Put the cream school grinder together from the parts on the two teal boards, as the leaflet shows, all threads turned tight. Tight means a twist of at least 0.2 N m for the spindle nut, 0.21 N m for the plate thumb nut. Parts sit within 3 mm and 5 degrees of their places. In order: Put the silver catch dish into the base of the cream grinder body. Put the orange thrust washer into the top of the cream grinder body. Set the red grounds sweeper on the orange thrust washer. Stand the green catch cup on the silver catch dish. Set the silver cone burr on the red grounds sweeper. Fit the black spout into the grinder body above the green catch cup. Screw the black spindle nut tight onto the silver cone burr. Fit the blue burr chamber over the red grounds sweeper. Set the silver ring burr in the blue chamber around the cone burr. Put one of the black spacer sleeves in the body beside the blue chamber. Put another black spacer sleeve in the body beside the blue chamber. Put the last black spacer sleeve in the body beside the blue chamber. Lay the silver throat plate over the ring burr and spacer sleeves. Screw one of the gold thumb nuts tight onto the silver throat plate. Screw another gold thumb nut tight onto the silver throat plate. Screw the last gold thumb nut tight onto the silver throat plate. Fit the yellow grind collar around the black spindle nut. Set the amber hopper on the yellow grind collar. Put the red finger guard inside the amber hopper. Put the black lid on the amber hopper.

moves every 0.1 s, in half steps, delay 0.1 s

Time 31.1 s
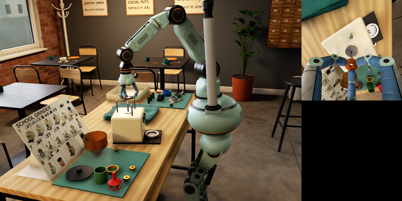C519 R468623621501600500542500409024t500479632i517509632m483510632e536513648

hold
R498512498
R496522499
R498524498502500502500
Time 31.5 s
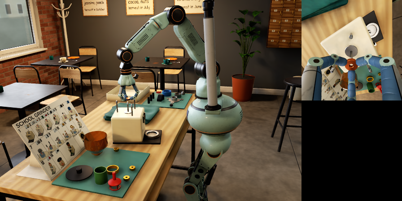C519 R467626620501600500542499409024t500479632i517509632m483510632e534514648

R500524500
R500530500
R500538502
R500548500
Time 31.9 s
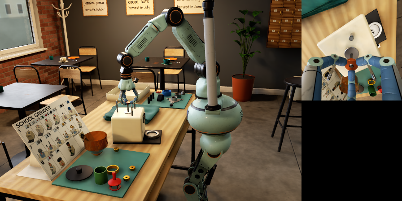C519 R467633621500600501542501409024t500479632i517509632m483510632e531516646

R500552500
R500542500
R500530500
hold
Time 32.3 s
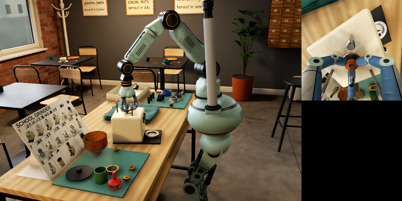C519 R467641621500600501542501409024t500479632i517509632m483509632e528519645

R500504500
hold
hold
Rt500508495i488494493m511492493
Rt500500499i499500500m501500500
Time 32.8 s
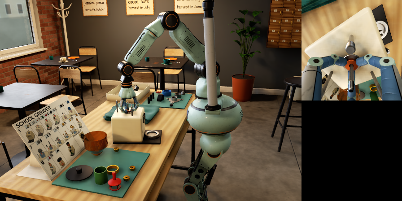C519 R467642621500600501542501409024t500479632i517509632m483509632e527520645

Rt500498500i502501500m498501500
Rt500496500i504502500m496502500
Rt500494501i505503500m495503500
Ri505504500m495503500
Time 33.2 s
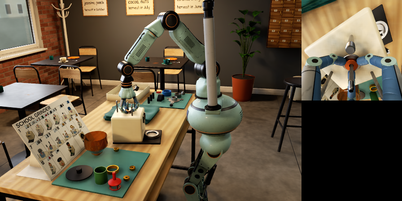C519 R467642621500600501542501409031t500475632i521511632m480511632e527520645

Rt500498501m496503501
Ri502503501
R500492500i501501501m498502501
R500478500i500500501
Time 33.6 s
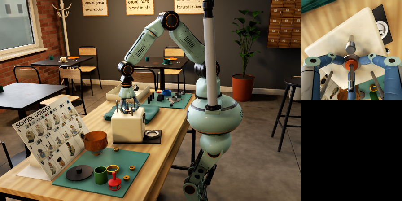C519 R467642621500600501542501409039t500473633i524514632m476514632e527520645

R500462500t500493502i506503503m494504503
R500446502m495503502
R504434518
R511426541500504498500
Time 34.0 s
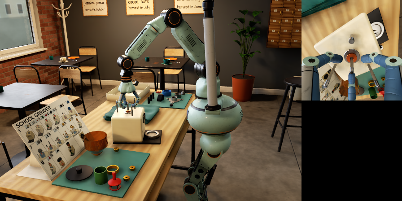C519 R468632621500600501542501409049t500467634i528516635m472517635e531517646

R519434566500510498500
R524454588500514500500
R525476598500518500500
R527490601500522498500
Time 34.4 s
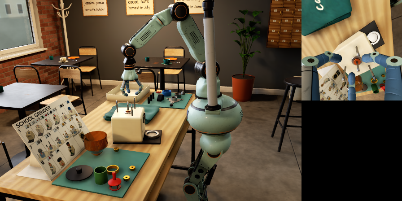C519 R473620640500600500532500405052t500466635i530517635m471517635e543508657

R528500603502526498500
R526508604502530500500
R528514603502534500500
R527516601502534500500
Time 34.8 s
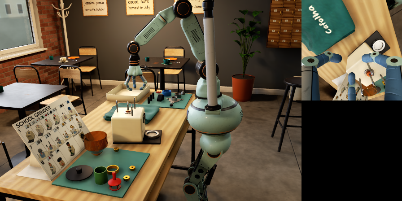C519 R479621663500600499510499401052t500466635i530517635m471517635e548505664

R528520603502534500500
R528522603502534500500
R527524599502532500500
R527526599502534500500
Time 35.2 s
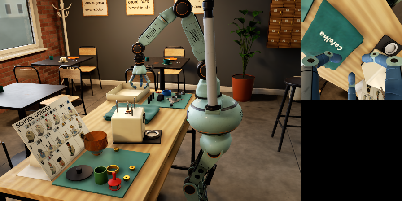C519 R485626685500600499485499401052t500466635i530517635m471517635e549506671

R525528602502534500500
R525528600500534500500
R525528600500534500500
R525528600502532500500
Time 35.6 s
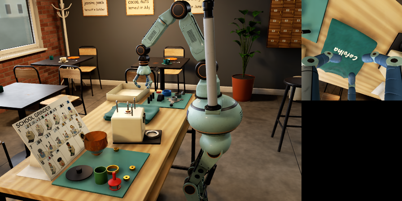C519 R491632708500600499459499409052t500466635i530517635m471517635e547508680

R527530599502534500500
R527530599502534500500
R525530602502534498500
R525530602502534498500
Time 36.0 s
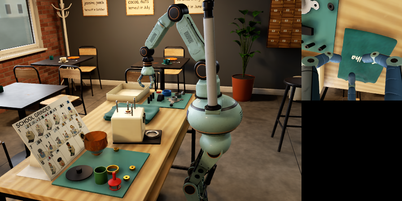C519 R496637727500600499440499420052t500466635i530517635m471517635e545511688

R527530601502534500500
R527530601502534500500
R525528600502534500500
R525530602502534500500
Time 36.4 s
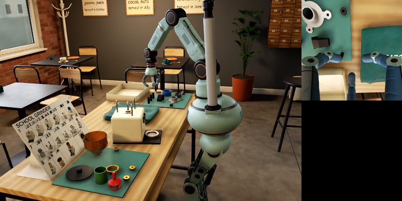C519 R503645752500600499419499441052t500466635i530517635m471517635e542520705

R527530601502532500500
R527530599502532500500
R527528599502534500500
R525528600502534500500
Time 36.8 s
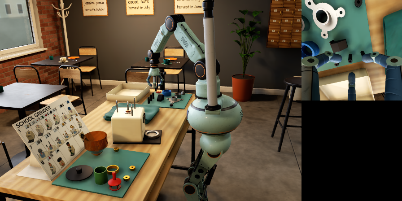C519 R509651774500600499407500463052t500466635i530517635m471517635e543531719

R525528598502530500500
R527530599502526500500
R527530601502524500500
R527530601502520500500
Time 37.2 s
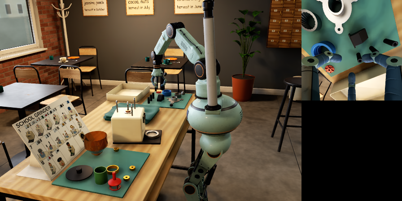C519 R515658796501600499401500484052t500466635i530517635m471517635e545545732

R525528598502514502500
R524528592502508502500
R520522576502504500500
R515516554
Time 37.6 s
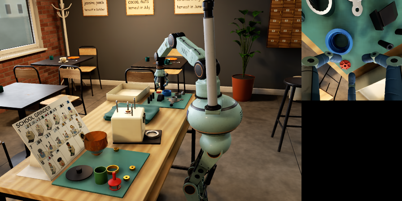C519 R520663814500600499400500491052t500466635i530517635m471517635e548559741

R506510531502502500500
hold
R500500502
hold
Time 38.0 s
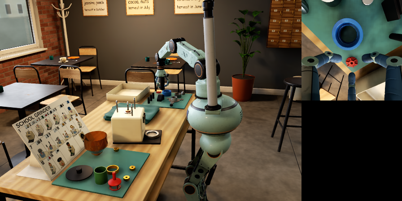C519 R521665820500600499400500492052t500466635i530517635m471517635e549568745

hold
B503498500
B510492501
B518485501
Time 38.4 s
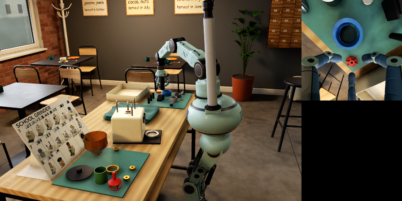C519 R520664821500600500400500492052t500466635i530517635m471517635e548568747

B520483501
B515487500
hold
hold
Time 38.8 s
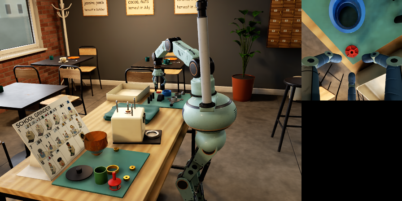C519 R515666829501600499400501492052t500466635i530517635m471517635e543568754

hold
hold
hold
hold
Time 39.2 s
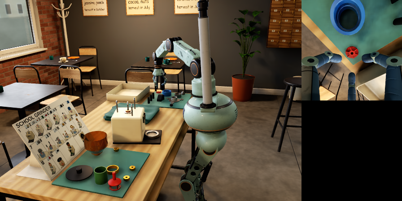C519 R515665828500600499400500492052t500466635i530517635m471517635e544568754

hold
R500510500
R500524500
R500540500
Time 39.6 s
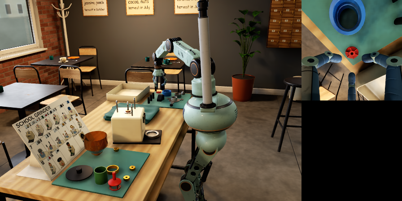C519 R515667828500600499400500492052t500466635i530517635m471517635e544568754

R500548498
R500552498
R500548500
R500538500
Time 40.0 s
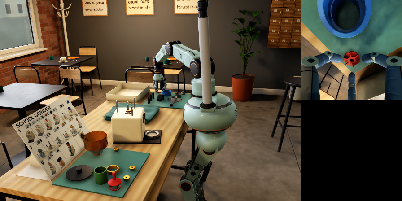C519 R515677828500600499400500492052t500466635i530517635m471517635e543575755

R500524500
R500512500
hold
hold
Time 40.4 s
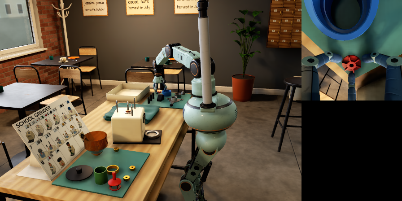C519 R515681828500600499400500492052t500466635i530517635m471517634e543579756

Rt500507498i494497498m505497498
R500504500t500513498i489494498m511494498
hold
Rt500506499i495497499m505497499
Rt500507497i495497497m505497497
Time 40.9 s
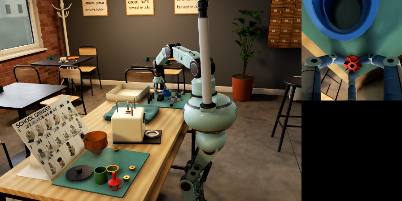C519 R515681828500600500400500492037t500475634i524514634m476514634e543579756

Rt500513493i487492491m513492491
Rt500519489i480488485m520488485
Rt500522486i476485481m524485481
hold
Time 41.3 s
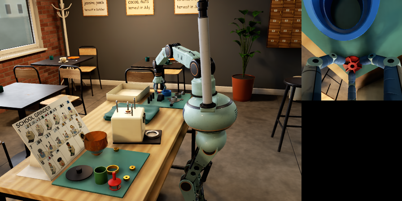C519 R515681828500600500400500492037t500475634i523515633m476514633e543579756

Rm525485481
Ri477484482
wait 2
R500486500
R500468498
R496444484
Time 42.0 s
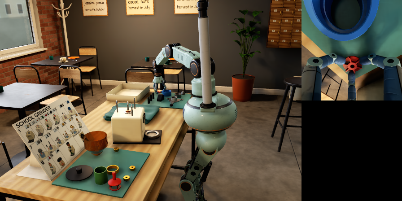C519 R515679828500600499400500492037t500475634i523515633m476514633e543576755

R490432467
R481430444
R474434423
R470444411
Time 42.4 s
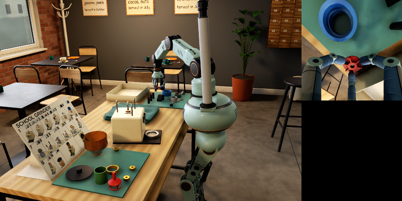C519 R513667821500600500400500492037t500475634i523515633m476514633e542561750

R469454405498498500500
R469462403
R469466401
R469470399498498498500
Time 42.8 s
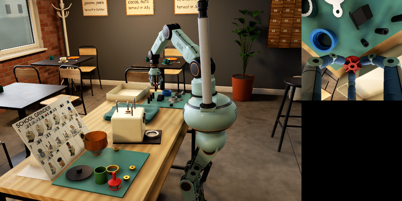C519 R505655798500600500400500491037t500475634i523515633m476514633e538538735

R467472399
R467474399500498500500
R467474401500498500500
R467472399498498500500
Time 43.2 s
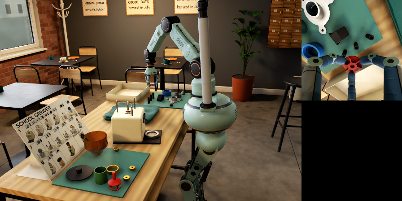C519 R499650779500600500401500490037t500475634i523515633m476514633e536529724

R469474401498498500500i478483482m525486481
R469474401498498500500
R467474401498498500500
R467474401498498500500
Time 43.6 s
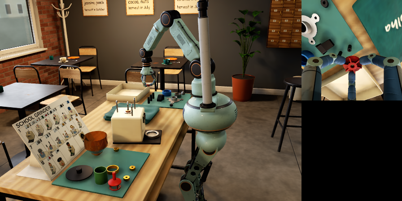C519 R492644756500600500401500489037t500475634i523515633m476514633e535520711

R467472401498498500500
R467472399498498500500
R467474401
R469474401498498500500
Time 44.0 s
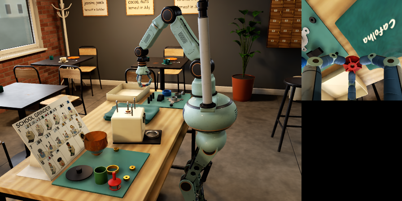C519 R485638734500600500401500487037t500475634i523514633m476514633e536514698

R469474399
R467474399498498500500
R467474401498498500500
R467474399498498500500
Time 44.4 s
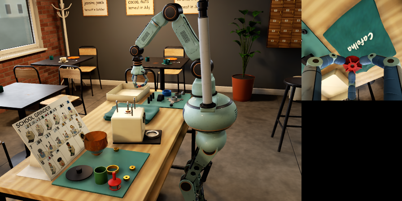C519 R477631709500600500401501485037t500475634i523514633m476514633e537509685

R469474399498498500500
R473478399
R475480398498498500500
R478482396498496500500
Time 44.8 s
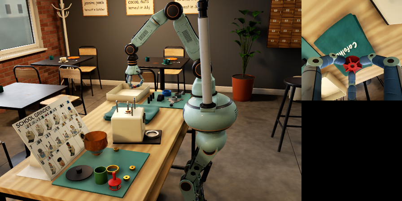C519 R471627690501600500401501485037t500475634i523514633m476514633e538508679

R482484393
R486488393t500522485i478483483
R488490393500498500500
R490492392
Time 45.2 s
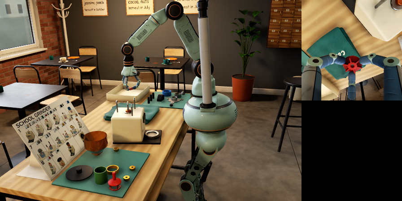C519 R467623664501600500402501483037t500475634i523514633m476514633e537508669

R494496392498498500500
R498498393
R502500393
R505504399
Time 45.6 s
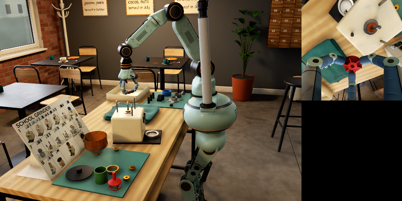C519 R466622640501600501402501481037t500475634i523514633m476514633e534510660

R506504410
R507504432
R506502455
R501500478
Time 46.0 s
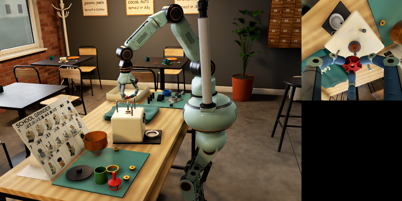C519 R467623623501600501402501481037t500475634i523514633m476514633e533512655

hold
R500502500
hold
hold
